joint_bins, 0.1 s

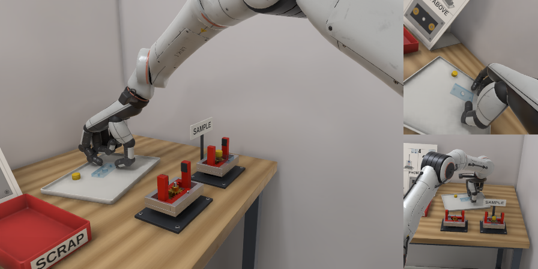R joints 17 51 63 22 50 -76, 833 -127 6, -1 0 -100, 91 41 -1, 21, tips 24 37 155, 24 96 156, 9 62 105, -14 57 94, -30 55 85. Torso joints 463. Camera 203 238 299, 62 -73 -28, -76 -65 0

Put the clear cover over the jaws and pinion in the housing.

128 128 128 128 128 128 26 128 130 128 128 126 128 128 128 128 128 128 128 128 128 128 128
